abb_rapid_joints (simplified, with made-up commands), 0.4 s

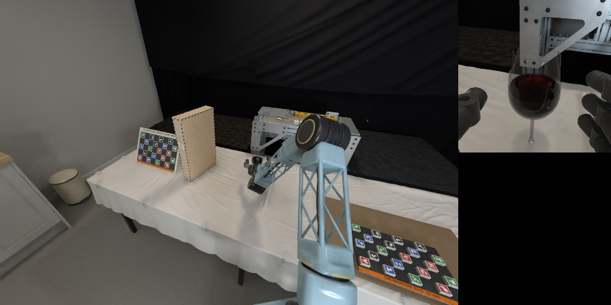R joints 24 50 25 113 13 -64 67, 910 -126 901, 94 -29 -18, -30 -95 0, 116, tips 0 -70 176, 30 69 178, 0 69 178, -30 69 178. Torso joints 417. Base. Head -8 33. Camera 28 191 1588, 83 -11 -55, -13 -99 0
MoveAbsJ [24.3,49.8,24.6,113.3,13.5,-64.1,67.0], v10, fine, tool0;
g_MoveTo 116.1;
Set_thumb [0.0,-70.2,176.0];
Set_index [30.3,68.9,178.3];
Set_middle [0.0,69.2,178.5];
Set_ring [-30.3,69.2,178.5];
Set_torso [416.5];
Set_base [0.0,0.0,0.0];
Set_head [-7.7,33.4];

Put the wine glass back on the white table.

MoveAbsJ [25.0,42.7,26.4,125.9,15.8,-70.0,68.7], v300, fine, tool0;
g_MoveTo 119.7;
Set_thumb [0.0,-72.8,176.1];
Set_index [30.3,69.8,178.2];
Set_middle [0.0,70.1,178.3];
Set_ring [-30.3,70.1,178.3];
Set_base [0.1,0.0,0.0];
Set_head [-7.6,33.4];
